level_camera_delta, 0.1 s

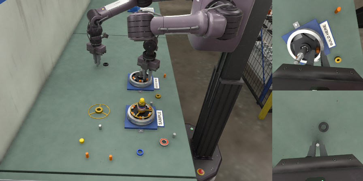R -204 725 1174, 0 100 0, 86 0 -51, 12. L 94 703 995, -1 100 0, 86 0 -51, 18. Base. Camera 762, 3 62 78, 100 -5 0

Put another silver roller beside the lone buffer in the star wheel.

R532481491500500500497 L482486474500496500500 B500500500
